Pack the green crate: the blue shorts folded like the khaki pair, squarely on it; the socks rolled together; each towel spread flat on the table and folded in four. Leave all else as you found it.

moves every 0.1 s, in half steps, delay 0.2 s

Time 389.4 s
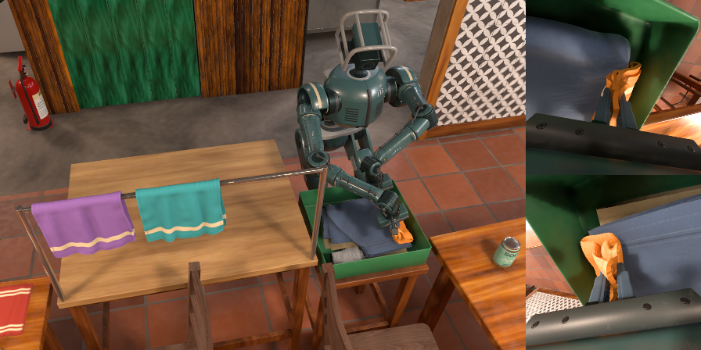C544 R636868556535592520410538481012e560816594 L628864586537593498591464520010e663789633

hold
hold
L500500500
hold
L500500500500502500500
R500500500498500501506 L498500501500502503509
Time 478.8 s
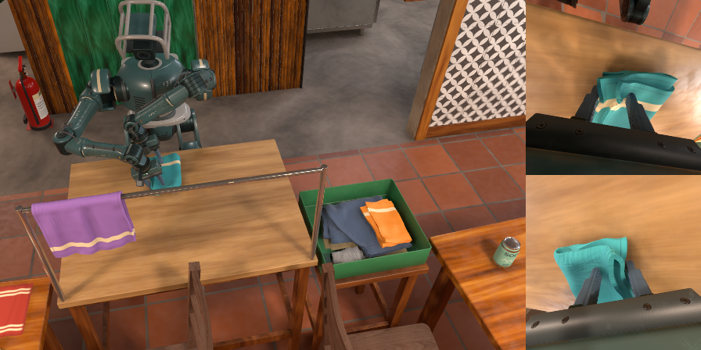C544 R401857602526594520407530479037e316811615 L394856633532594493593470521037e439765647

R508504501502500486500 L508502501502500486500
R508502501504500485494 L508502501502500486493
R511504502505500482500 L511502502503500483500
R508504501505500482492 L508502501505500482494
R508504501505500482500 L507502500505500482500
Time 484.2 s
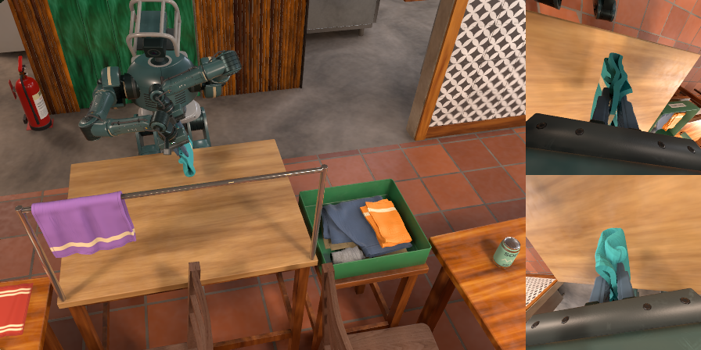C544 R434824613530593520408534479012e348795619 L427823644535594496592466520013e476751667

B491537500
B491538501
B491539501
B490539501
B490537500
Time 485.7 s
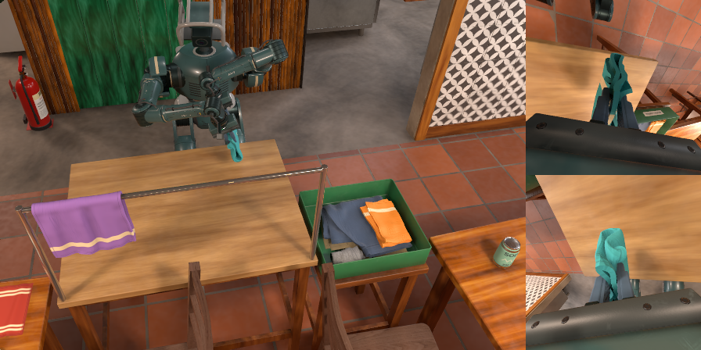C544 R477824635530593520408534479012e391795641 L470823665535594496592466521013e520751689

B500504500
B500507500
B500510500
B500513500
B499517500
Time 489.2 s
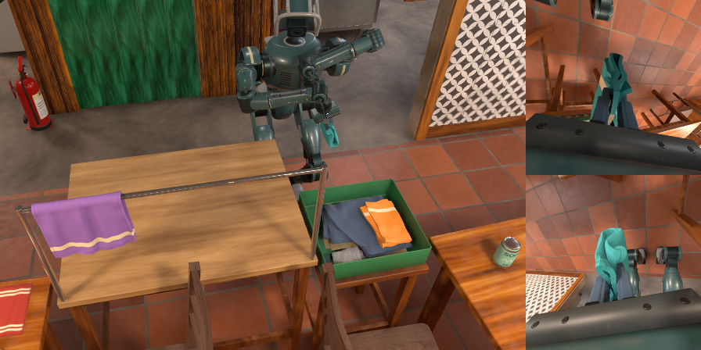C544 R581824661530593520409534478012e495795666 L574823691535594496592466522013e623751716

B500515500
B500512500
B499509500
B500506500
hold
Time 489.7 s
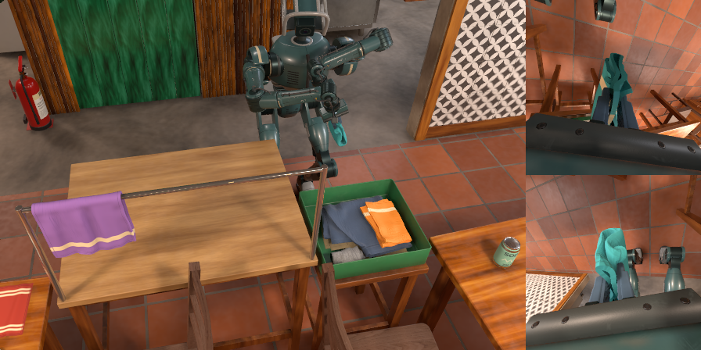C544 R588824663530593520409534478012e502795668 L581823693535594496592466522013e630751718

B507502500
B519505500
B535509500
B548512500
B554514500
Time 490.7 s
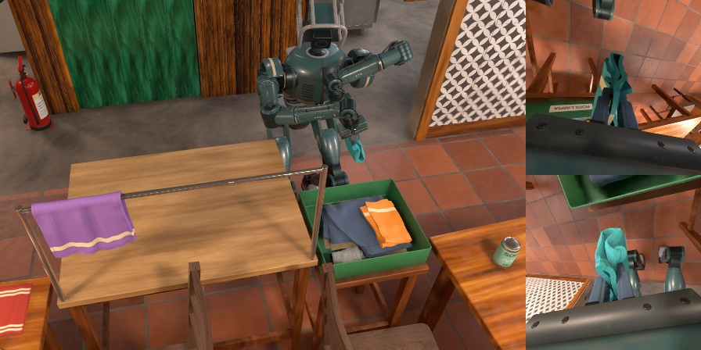C544 R605825633530593521409534478012e518795638 L598823664535594497592466522013e646751688

B499500500
B500500500
B502500500
B504501500
B505501500
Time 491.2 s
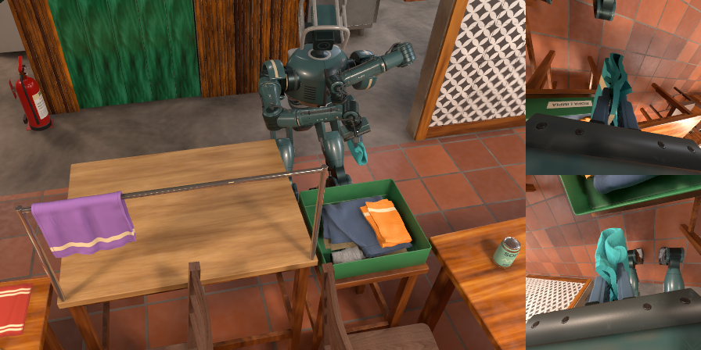C544 R605824632530593520409534478012e519795637 L598823663535594496592466522013e647751687

B506502500
B507502500
B508502500
B508502500
R500500500 B508502500
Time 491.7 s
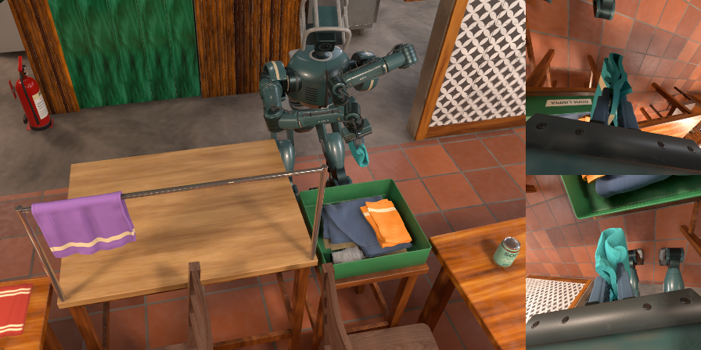C544 R607824629530593520409534478012e521795634 L600823660535594496592466522013e649751684

B509502500
B510502500
B510502500
B510503500
B510503500
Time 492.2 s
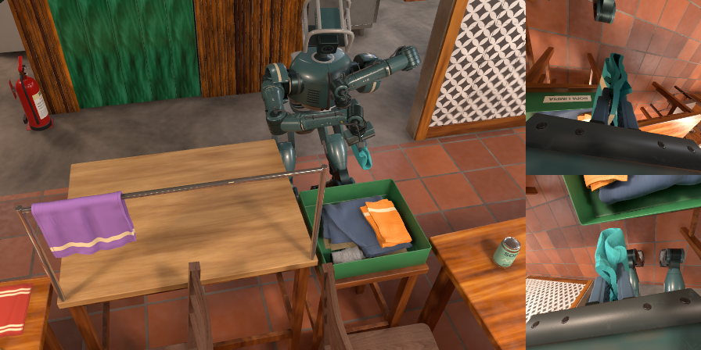C544 R609824625530593520409534478012e523795630 L602823655535594496592466522013e651751680

B511503500
B511503500
B511503500
B511503500
B511502500
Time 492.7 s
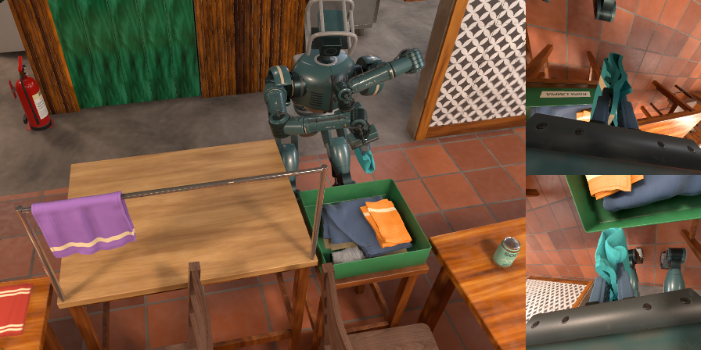C544 R612824620530593520409534478012e526795625 L605823650535594496592466522013e654751675

B510502500
B510502500
B510503500
B510503500
B509503500
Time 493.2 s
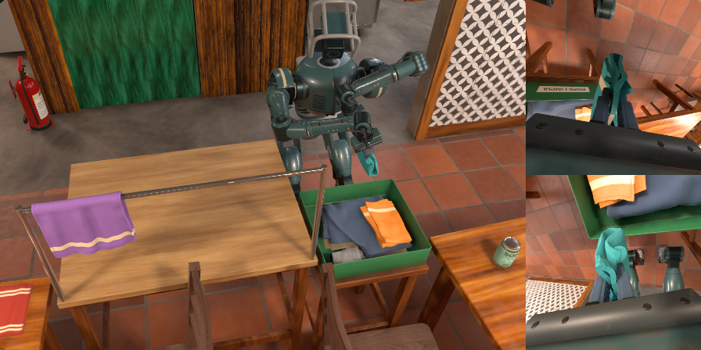C544 R614824615530593520409534478012e528795620 L607823645535594496592466522013e656751670

B508502500
B507502500
B507501500
B506501500
B505501500
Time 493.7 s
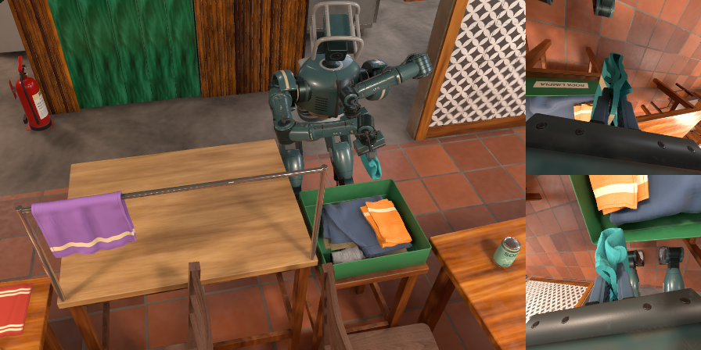C544 R617824611530593520409534478012e530795616 L609823642535594496592466522013e658751666

B504502500
B503501500
B503501500
hold
hold
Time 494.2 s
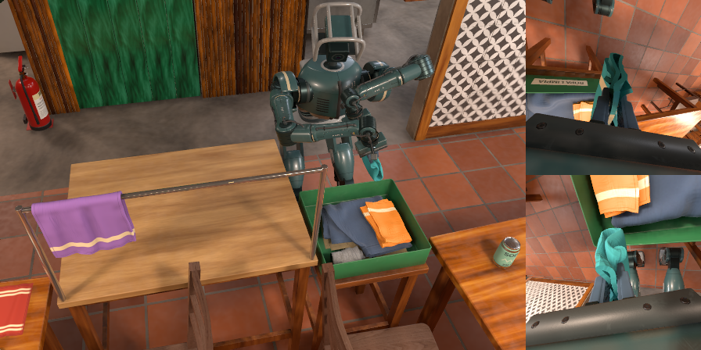C544 R618824609530593520409534478012e531795614 L610823640535594496592466522013e659751664

hold
hold
hold
hold
hold
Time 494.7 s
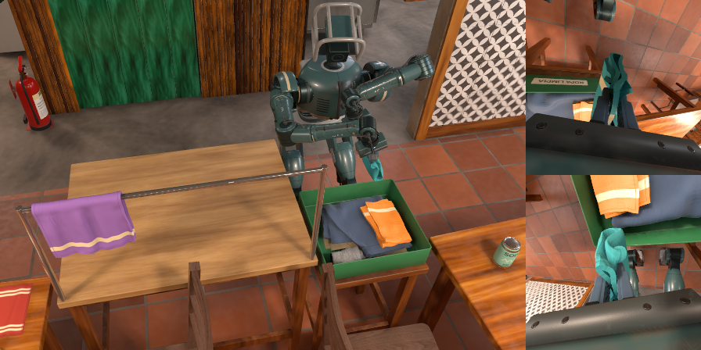C544 R618824609530593520409534478012e531795614 L611823639535594496592466522013e659751664

hold
hold
hold
hold
hold
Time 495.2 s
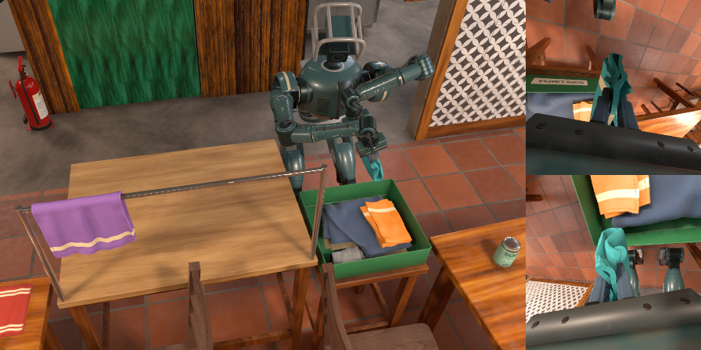C544 R618824609530593520409534478012e531795614 L611823639535594496592466522013e659751664

hold
hold
hold
hold
hold
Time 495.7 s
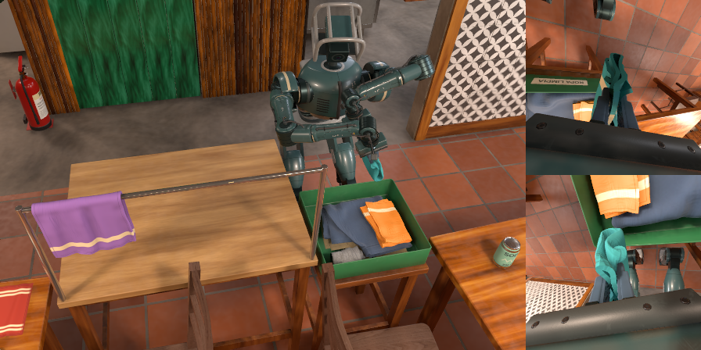C544 R618824609530593520409534478012e531795614 L611823639535594496592466522013e659751664

hold
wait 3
B501501500
B508505500
B521512500
B534519500
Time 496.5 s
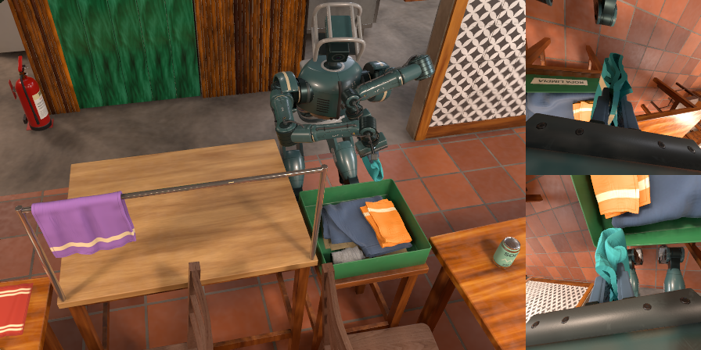C544 R618824608530593520409534478012e532795613 L611823639535593496592466522013e660751663

B539523500
B534520500
B522513500
hold
hold
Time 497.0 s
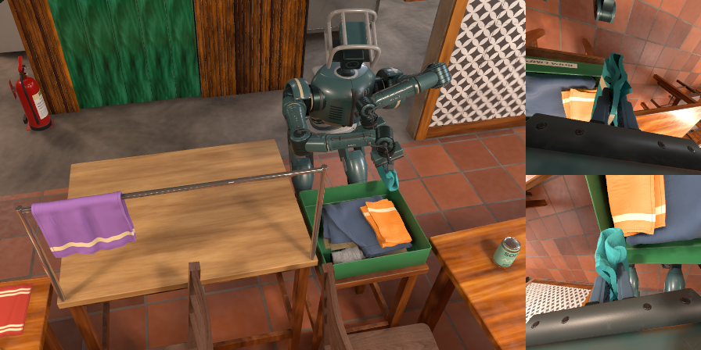C544 R632825594529593521409534478012e545795599 L625823625535594497592467522013e673751649

hold
hold
hold
hold
R494500485 L494500485498500501500
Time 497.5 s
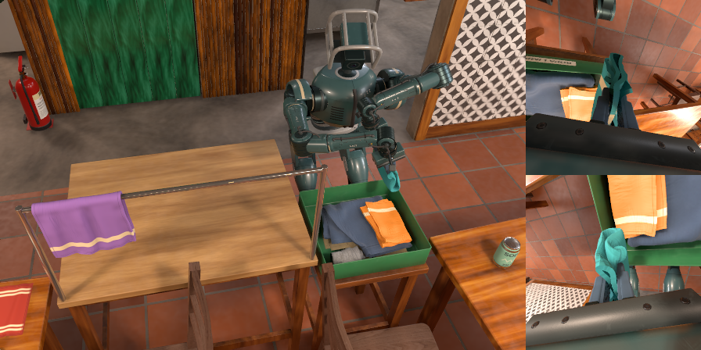C544 R632824595530593520409534478012e545795600 L624823625535594496592466522013e673751650

R486500466 L486500466
R477502446 L478504447497502502500
R474504435 L473504436495502503500
R472508432500502503500 L470506433495502503500
R474510435 L471508435495502503500
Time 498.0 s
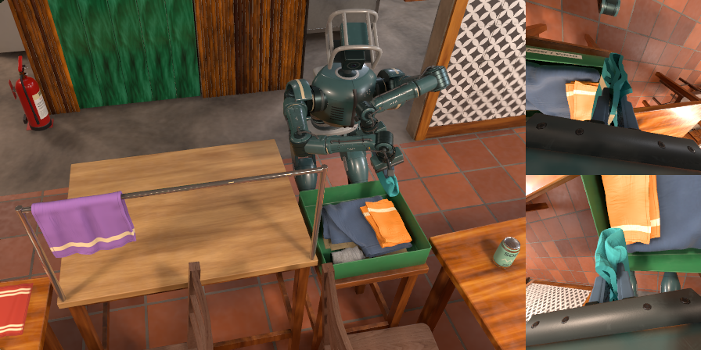C544 R628825585530593521409534478012e544795599 L621824615534594494592468522013e669754646

R475510440 L475508440495502503500
R477512446 L476510444495502503500e470514485
R478514452501500502500 L477512450495502503500
R481516455 L479512456493502505500
R485518461 L483514461
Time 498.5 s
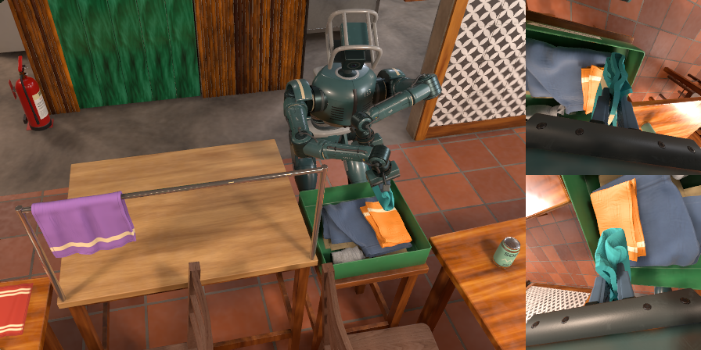C544 R622828569529593521408533479012e546796599 L614826600532594491593470521013e660758640

R487522468500500503500 L484518467496502505500
R488532472498502504500 L485528471496502505500
R490544475 L490540475496500505500
R494556477498500504500e510518500 L491554477497500507500
R493566480e507520500 L491562480499500508500e494528485
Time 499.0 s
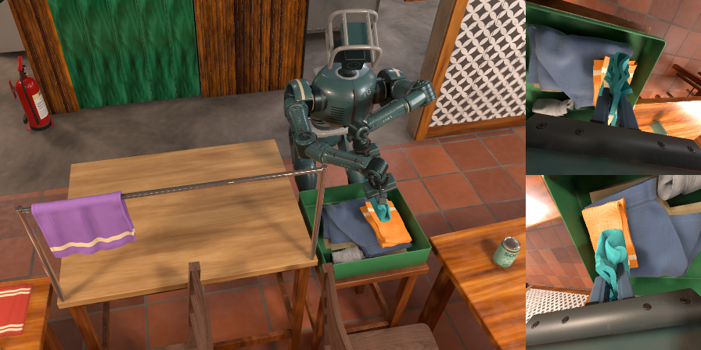C544 R618835561527594520407532479012e549798600 L610832591529595487594474521013e657764636

R491566484 L488562486499500508500e491528484
R485564489500500503500 L485560489
R481562491500500500500 L480558492498500504500
R477558492499500496500 L474552494
R471552493500500493500 L468548496
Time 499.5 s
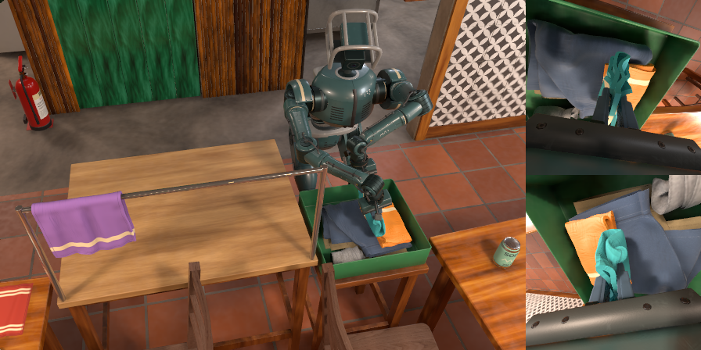C544 R615852557526594520407530479012e549805600 L607848587524596486595479522013e654773632

R465548492501500494500 L464546494
R463546492501500494500 L461542493
R463544492501500494500 L459538494500500500500
R468536493 L465532495e465538492
R477526494 L475522496500500497500e477536494
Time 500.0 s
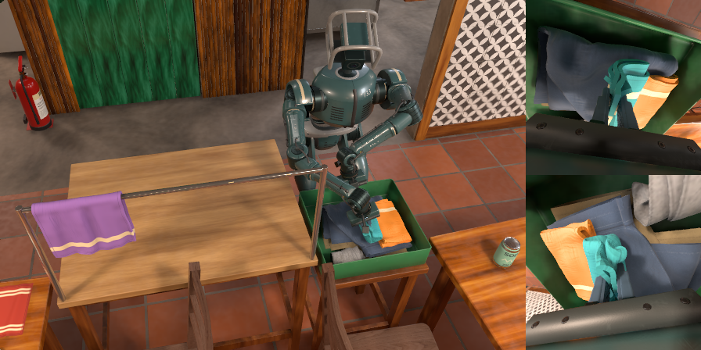C544 R607865555531593521409535479012e540814600 L598860585525596486595479522013e645782629

R488514496 L487512499
L496504501
hold
hold
R499500498498500504506 L497498500501500504504
R496500498497500507514 L497498500499502506513
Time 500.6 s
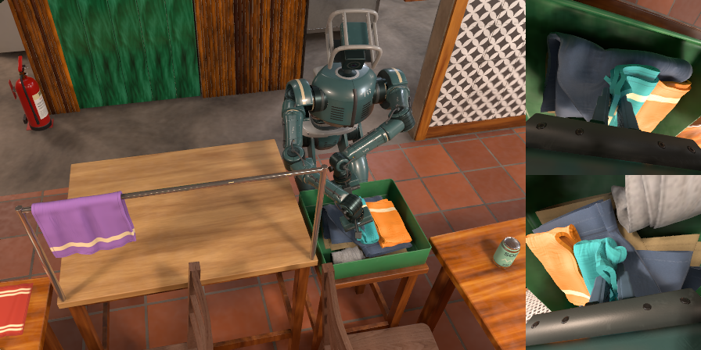C544 R603868554531593521409536479012e538815600 L595863584526596486595477522013e641787628

R493500497498500511500 L494500499499502508500
R489500498497500517519 L491500497498500511517
R486500498496500522500 L485500496498500514500
R482500495496500525525 L482498495497500517525
R477498494494500526500 L477498494497500517500
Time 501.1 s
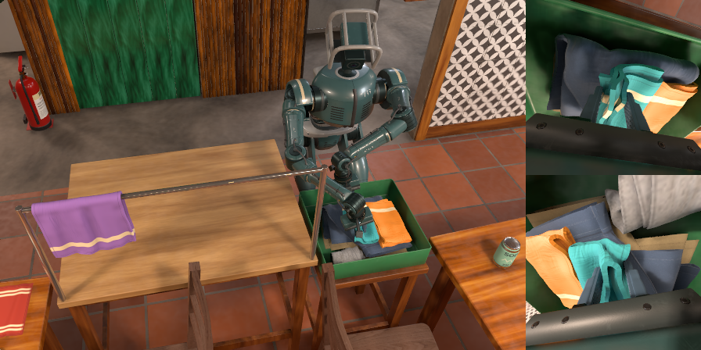C544 R601869554520596519405524479042e541813600 L593863584518597485597485521043e644787628

R471496493493500529521 L472500495497500519521
R464494494492500530500 L464498494495500521500
R457494491493500529500e506476498 L457498491496500522500
R454498490496500522500 L454502490495500518500e487508499
R457500491498500514500 L457504491498500511500
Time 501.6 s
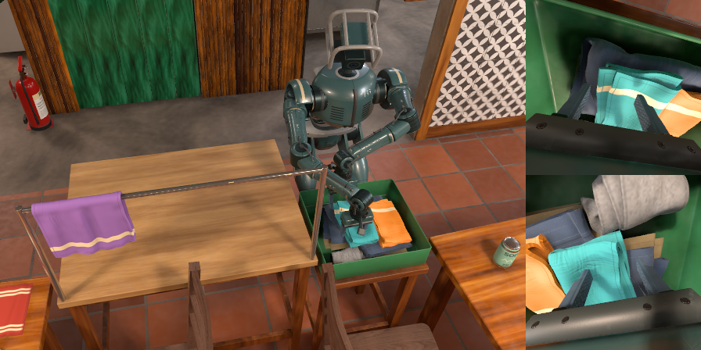C544 R593868552495599513402498478072e544808599 L584862582501598481598503522072e647789628

R465496492 L465496492
R475486496502500499500 L475486496500500500500
R489474498501500494500 L489472498499500496500
R497466500501500492500 L499460498501500494500
R503460500501500492500 L503456500501500492500
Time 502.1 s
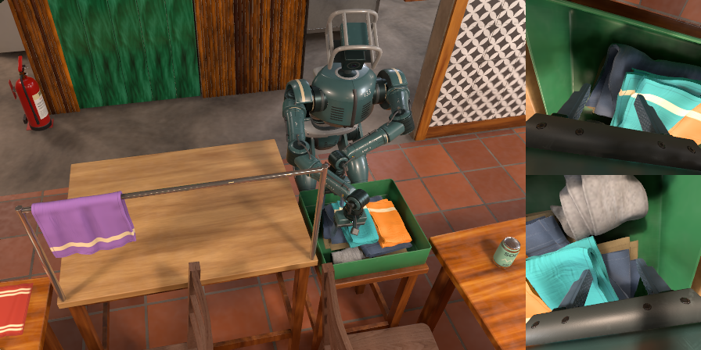C544 R585865550491599512403493478072e540806599 L577860580497598480597507522072e641789628

R506460501501500492500 L506460501501500492500
R504466502501500494500 L504468502503500493500
R504476502502500496500 L504476499501500494500
L503488500
R503496500
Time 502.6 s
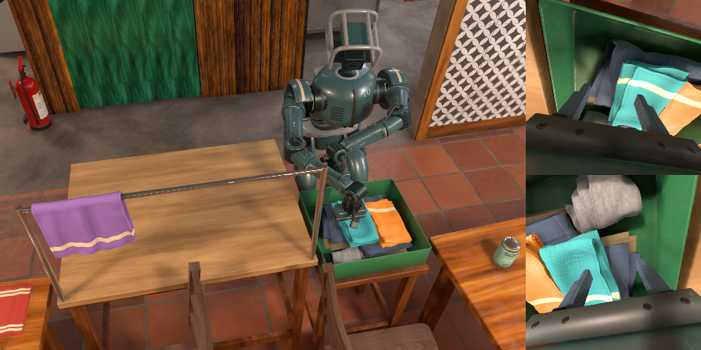C544 R586856550496599513402499478072e538803599 L577850581503598481598501522072e639785629

hold
R500500500
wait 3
R497500500
hold
hold
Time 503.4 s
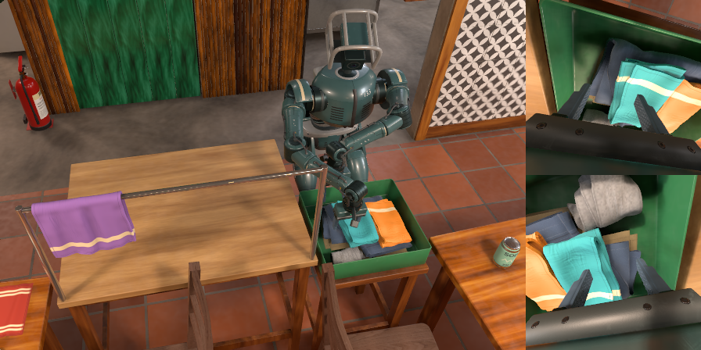C544 R586855551497599514402500478072e538803599 L578850581504598481598500522072e639785629

hold
R497488500499508498500 L503492505500506500500
R492476499499516496497 L508482511502512499497
R486462498499526496500 L514472517503520500500e528474502
R483456497501532494500 L518468519503524500500
R485452496501536494500 L521466520501526502500
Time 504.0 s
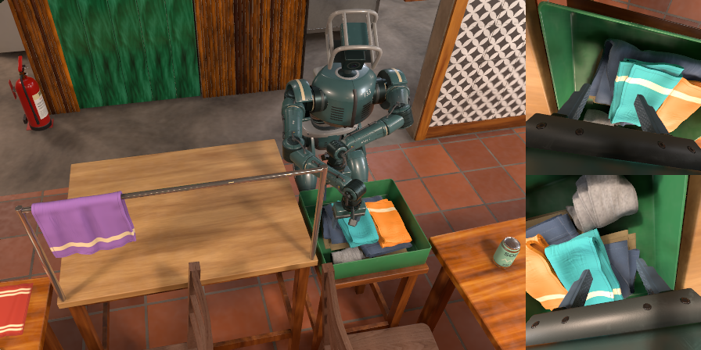C544 R585852550500599513401502485069e535801599 L579848582503598482599500516069e642782630

R483456497501536494497 L521468520502528499497
R486460498499536496500 L523470516502528499500
R485466496498536494500 L525470512502528499500
R488470496495534489500 L529472507500528493500
R488474496491530487497e449492514 L533474502496528483497
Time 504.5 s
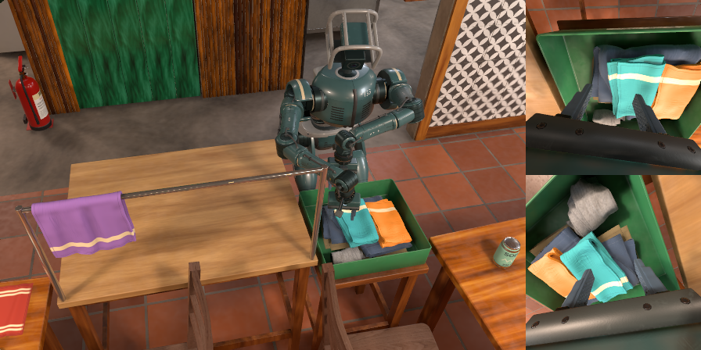C544 R581841549508599512402506517066e528797600 L584839587499598482600500491066e652777631

R489478498488528486500e444492514 L535476498492528479500e511474512
R487480499485528486500 L538474495491528480500e512470511
R488480501485528486500 L541474493491530480500e517472510
R488484501487528485500 L540478491492530479500e518478512
R488484501487528485500 L541476489492528479500
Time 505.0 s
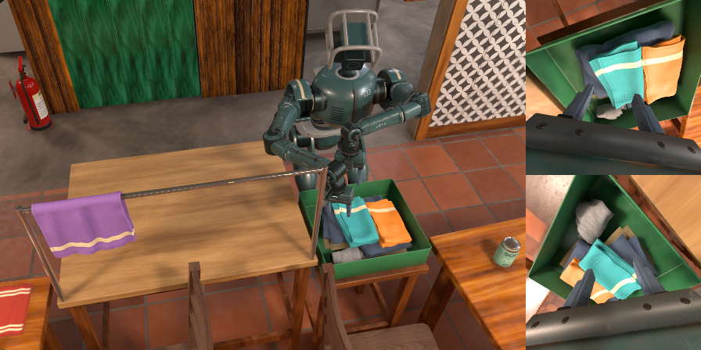C544 R578834549522598498412520542063e514796604 L593832587508597476593484467063e656771633

R488484501488528486497 L538478488493528480497
R490484502486528488500 L539478485492528481500
R491484501485528486496 L539480485491528480500
R491484501487528485500 L536480485491528480500
R493484500487526485500 L531482485492530479497
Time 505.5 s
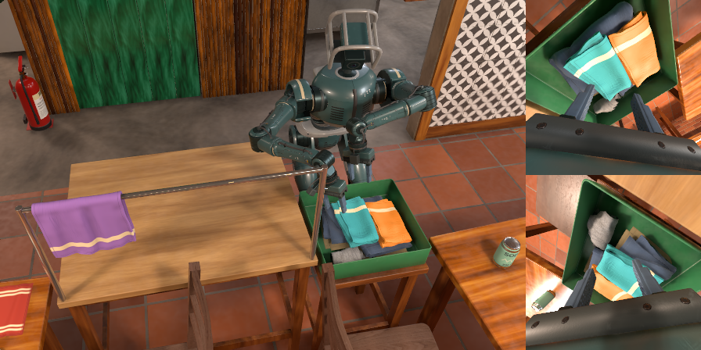C544 R575830549531593480428537559059e502798609 L604827584518592466577465446060e661766636

R498484497484526487500 L529484482490528478500
R499484496481524487500 L526484482487524478500
R500484493476520487500 L525484483484522477500
R500484493475518488497 L523484481480520478500e503476515
R503484493472516488500 L523486481478518479500
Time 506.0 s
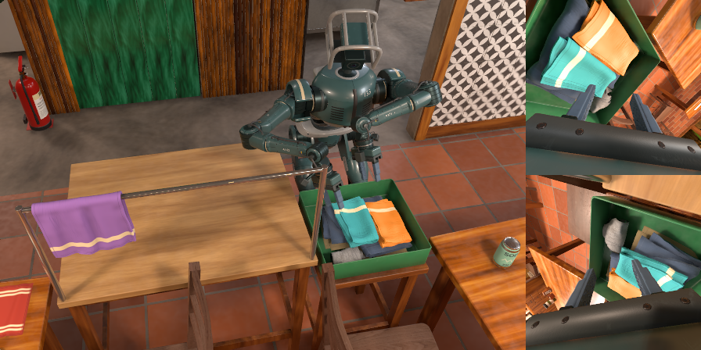C544 R574826549536584459449554567059e495799614 L612822580525584452553446434057e664762638

R504484495472516488500 L523486481478518479497
R503484493472516488500 L522486480478518476500
R503482493470516489500 L520486479478518476500
R502482496470516489500 L518486480477518477500
R502482496472516488497 L518486480478518479500
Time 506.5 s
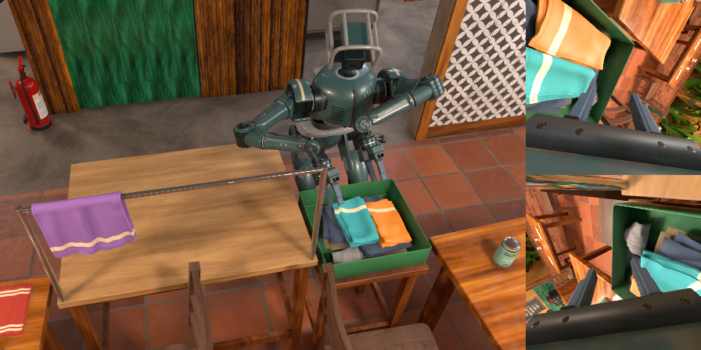C544 R574822547536567435466575557056e490801618 L618819575532566432528425440054e665758641

R502484496472516488500 L517486479477518477500
R504482495470516489500 L514484478477518477500
R503482498470516489500e502512499 L510486479477518477500
R503482498470516489500 L510486479480518478497e492490506
R500482497470514489500 L507486478477516477500
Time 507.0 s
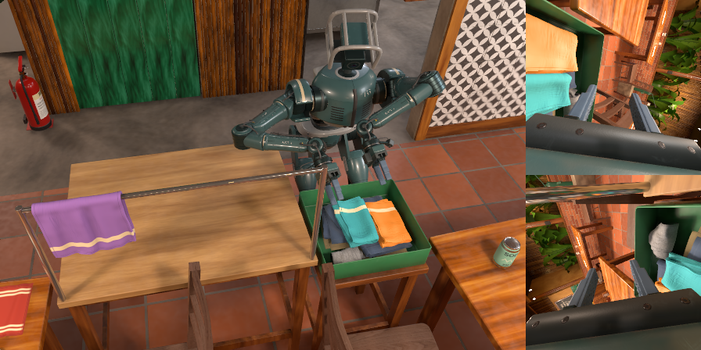C544 R575817546531543415482590539053e489805619 L622815570530544416502411454054e665755643

R502484496470510489500 L502484479475516478500
R502484496467504491500 L502486479476516480500
R504482495467500494500 L502484479475516478500
R505482497465496495500 L501482480473516479500e501514492
R505482494465496495500 L499484481472516481500e513526484
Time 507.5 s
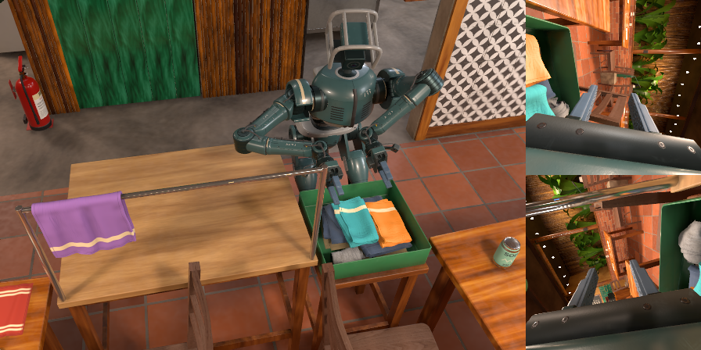C544 R576813545526516405493599514053e489810619 L624811564524520405478406475051e663755643

R504482492466496497500 L501484480473514482500e522532482
R507482493466496497497 L501484480473514479500e523534481
R507482493465496495500 L501484480473516479500e526534484
R507482493465496495500 L500486483473516479500e526536484
R507484493465496495500 L499484484472516481500e525534487
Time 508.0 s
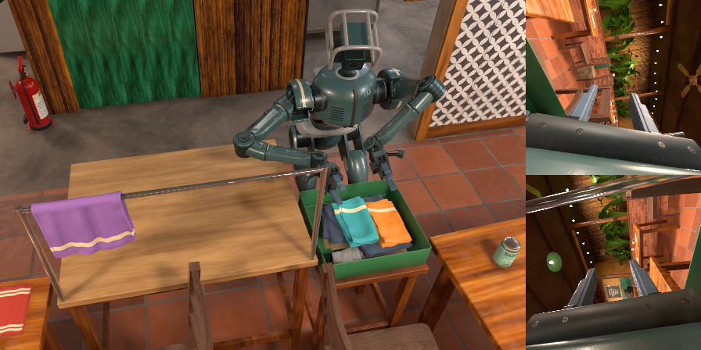C544 R577808543529485406498599484050e490817620 L624807559512493401459409502051e668762639

R506486491466496497500 L499484484473514482500e524534488
R505488494472496498500 L498488487480512485500e521528492
R502490496479498498500 L500492490485508489500e515520494
R502494499 L499496496491506494500e508510497
hold
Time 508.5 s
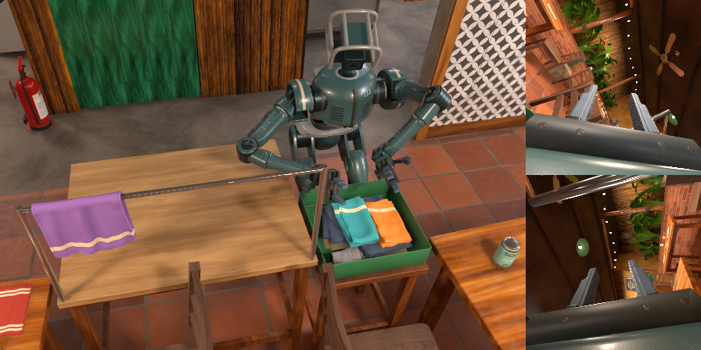C544 R579805541532459415502590457050e493822619 L624803555497471404447419526051e673770637

hold
hold
hold
B499500500
B494499500
B484497500
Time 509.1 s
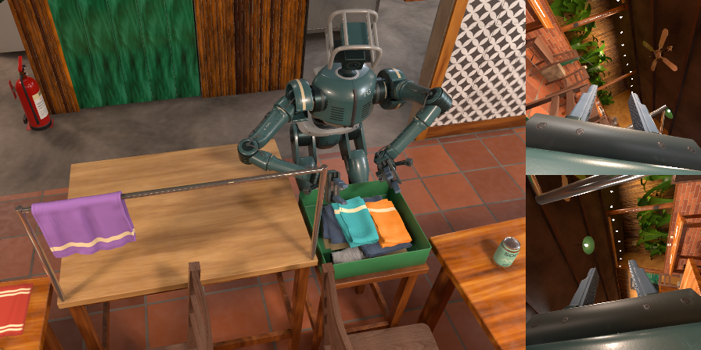C544 R579804541531456416503589455050e493823619 L624803555494469405446421529051e674770636

B471495500
B459494500
B449492500
L500498503 B442491500
B437490500
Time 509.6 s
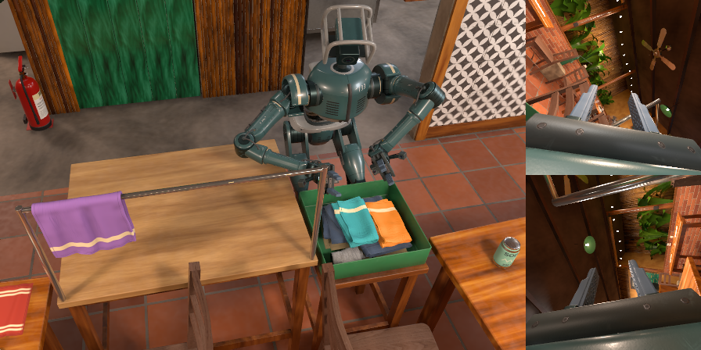C544 R574804553531456416503589455050e489823628 L618803567494469405446421529051e669770646

B434489501
B433489501
B435490500
B439491500
B445491500
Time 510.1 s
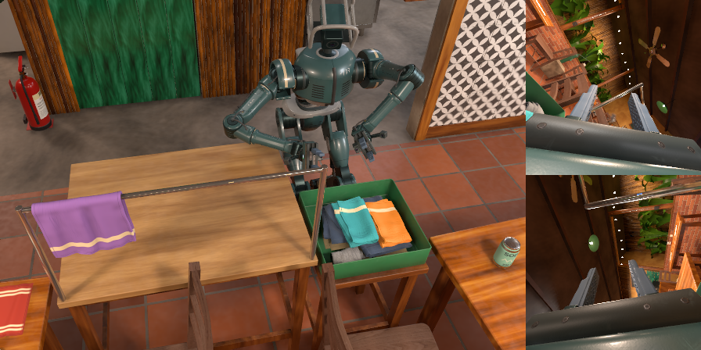C544 R559804588531456416503589455050e474823665 L604803602495469405446421529051e654770683

B453492500
B464494500
B475496500
B487498500
hold
